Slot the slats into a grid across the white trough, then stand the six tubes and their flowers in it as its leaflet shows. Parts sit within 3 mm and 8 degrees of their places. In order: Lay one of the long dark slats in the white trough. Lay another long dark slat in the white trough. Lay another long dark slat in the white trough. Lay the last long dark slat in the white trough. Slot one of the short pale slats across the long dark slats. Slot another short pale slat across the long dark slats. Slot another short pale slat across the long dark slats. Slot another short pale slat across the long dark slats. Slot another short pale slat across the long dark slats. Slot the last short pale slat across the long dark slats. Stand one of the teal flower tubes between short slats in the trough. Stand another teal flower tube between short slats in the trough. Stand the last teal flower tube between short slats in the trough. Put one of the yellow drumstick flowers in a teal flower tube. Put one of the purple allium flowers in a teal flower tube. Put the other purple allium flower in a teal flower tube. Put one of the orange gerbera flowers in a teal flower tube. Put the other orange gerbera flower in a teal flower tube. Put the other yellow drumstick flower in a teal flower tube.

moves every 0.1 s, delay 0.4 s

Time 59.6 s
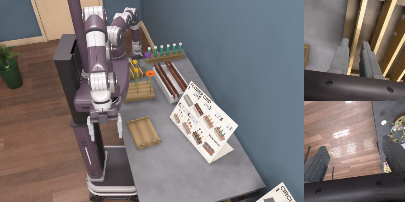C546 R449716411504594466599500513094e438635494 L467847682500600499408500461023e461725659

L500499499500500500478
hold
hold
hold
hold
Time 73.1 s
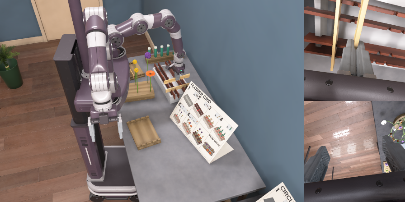C546 R449716411504594466599500513094e438635494 L540823615500600500464500593005e514702607

hold
hold
L498499501
hold
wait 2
L499507499
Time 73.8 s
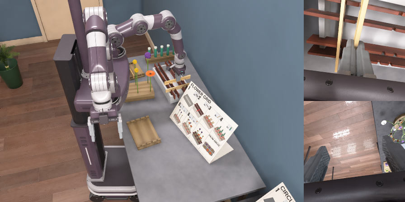C546 R449716411504594466599500513094e438635494 L540823615500600500465500594005e515702606

L499515499
L500515500
L500513500
L499511500
L499510500
L498509500
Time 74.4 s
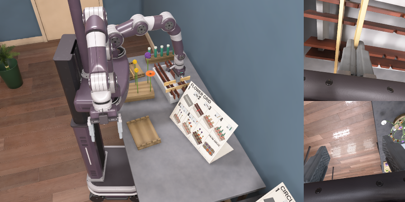C546 R449716411504594466599500513094e438635494 L540828614499600500465500594005e515707606

L499508500
L499505500
hold
hold
L499500500500500500515
